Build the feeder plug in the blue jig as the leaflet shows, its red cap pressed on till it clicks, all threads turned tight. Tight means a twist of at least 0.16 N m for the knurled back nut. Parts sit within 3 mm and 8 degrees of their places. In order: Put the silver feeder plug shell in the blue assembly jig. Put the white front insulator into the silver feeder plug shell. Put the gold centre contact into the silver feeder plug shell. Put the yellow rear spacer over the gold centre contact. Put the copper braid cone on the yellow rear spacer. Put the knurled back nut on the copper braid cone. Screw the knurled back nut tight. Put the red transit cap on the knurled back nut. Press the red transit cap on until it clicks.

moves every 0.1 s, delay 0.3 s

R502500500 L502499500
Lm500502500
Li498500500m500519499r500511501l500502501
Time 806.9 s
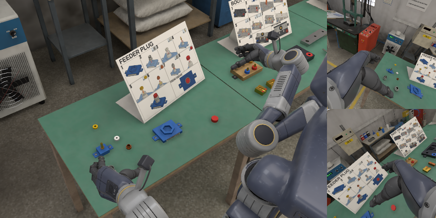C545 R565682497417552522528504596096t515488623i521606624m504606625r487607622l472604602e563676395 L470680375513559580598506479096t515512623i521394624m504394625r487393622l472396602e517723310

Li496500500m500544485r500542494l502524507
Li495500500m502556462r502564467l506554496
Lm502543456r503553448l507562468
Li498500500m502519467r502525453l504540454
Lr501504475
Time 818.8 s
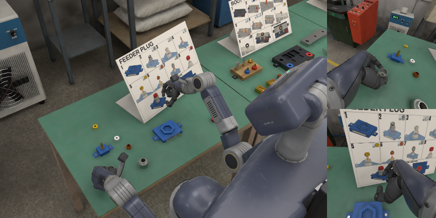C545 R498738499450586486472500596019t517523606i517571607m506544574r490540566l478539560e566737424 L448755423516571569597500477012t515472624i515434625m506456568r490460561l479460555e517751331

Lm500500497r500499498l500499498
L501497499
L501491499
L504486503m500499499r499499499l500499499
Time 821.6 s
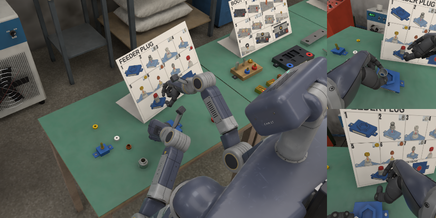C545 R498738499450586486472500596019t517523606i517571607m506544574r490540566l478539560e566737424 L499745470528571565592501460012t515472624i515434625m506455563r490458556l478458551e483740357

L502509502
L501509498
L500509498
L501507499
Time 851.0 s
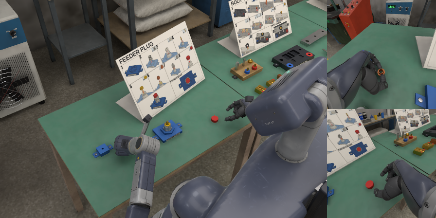C545 R566750491431571516523500597027t516518624i515576625m506543575r490540566l479539559e609750388 L464759457512586550597500477008t517471606i518438608m506457572r490460563l479461557e476738349

L544482515500506500500r500499498l500499498e501491527
L543484514500506500500t500499499i500504499m500499498e503491527
L540487513500506500500m500499499e505492525
L531490510500505499500e505493520
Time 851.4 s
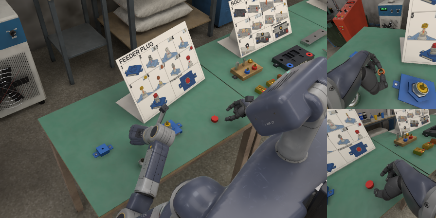C545 R567750491431570516523500597027t516518624i515576625m506543575r490540566l479539559e609750388 L481750463515586549595500469008t517470607i518438608m506457568r490460560l479461555e475734358

L522493507500503499500m500500501l500500501e503494514
L511496503500502500500r499500501
hold
hold
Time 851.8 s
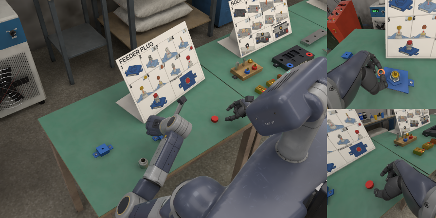C545 R567750491431570516523500597027t516518624i515576625m506543575r490540566l479539559e609750388 L496745468520586547592500462008t518470607i518438609m506456567r490459560l479460554e476731369

L505500510t500500499i501503498m500500501
L509502520501500499500r500500501l500500501
L508505520m500500502
L505506515t500498499
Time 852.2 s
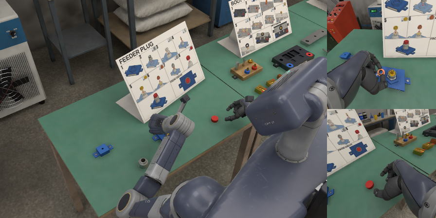C545 R567750491431570516523500597027t516518624i515576625m506543575r490540566l479539559e609750388 L498744469520586547592500461008t518470607i518438609m506456568r490459560l478460555e477730371

L503508507i500503499m500501500
L501510501m500500499
L500511499t500500499i500501500
L500510499t500501500i501500500m500499500
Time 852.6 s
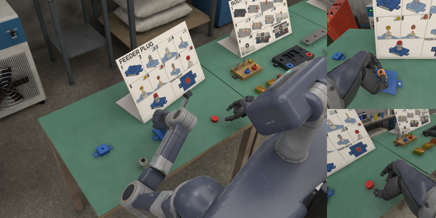C545 R567750492431570516523500597027t516518624i515576625m506543575r490540566l479539559e609750388 L502747478521586547592500461009t518471607i518438608m506456569r490459561l478460556e479727377

Lt499503500i500498500
Lt499505500i500496499m500500501
L500500499t499506501i499495499
Lt500504500i499494500m500501503r500500502l500500501
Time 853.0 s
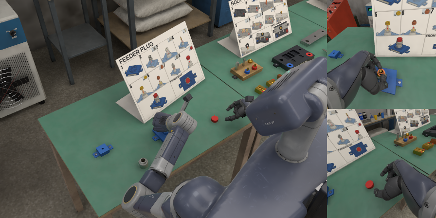C545 R567750491431570516523500597027t516518624i515576625m506543575r490540566l479539559e609750388 L502751478521586548592500461009t518471606i518438609m506456569r490459561l478460556e480729376

Lt500501500m500500504l501501502
L500498498i499497500m500500504r500501503l501501503
L499489496r500500502
L498480495r500500502e493493504
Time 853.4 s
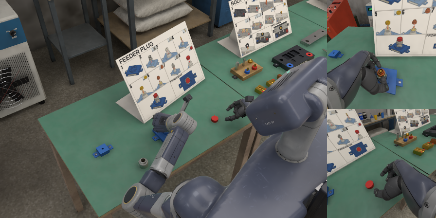C545 R567750491431570516523500597027t516518624i515576625m506543575r490540566l479539559e609750388 L502751478521586548592500461018t517477607i517432608m506456571r490459562l478460556e481729376

L498477494m500500501l500500501e493491505
L498479494r500500501
L499487496
hold
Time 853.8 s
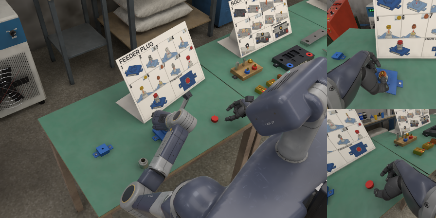C545 R567750491431570516523500597027t516518624i515576625m506543575r490540566l479539559e609751388 L501746477521585548592500461018t517476607i517430608m506456574r490459565l479461559e479728376

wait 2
Lt500501501i500499502m500500501
L500499499t501506508i500492510m499499511
Lt501518517i501479517m498491532
Lt501528516i504470514m499463547
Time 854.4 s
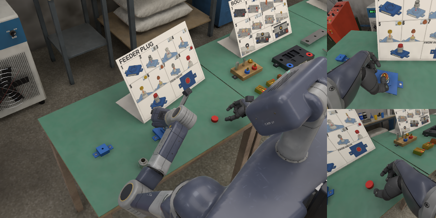C545 R567750491431570516523500597027t516518624i515576625m506543575r490540566l479539559e609750388 L501742476521586548592500461018t517476607i517430608m506456574r490460566l478461559e478726377

Lt499528509i506475506m501441539
Lt498519501i506487500m502453520
Lt497509499i504495499m502469503
Lt498504499m500488499
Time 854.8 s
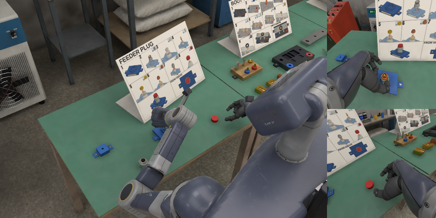C545 R567750491431570516523500597027t516518624i515576625m506543575r490540566l479539559e609750388 L501742476521586548592500461049t518493623i517408625m505448606r490460566l478461559e478726377

Lm500493499
L497499494498502502500t499491501i500508501m500510499
L492498484495505504500t500488501i500512501
L486497475493509506500t500487501i500512501m500512500
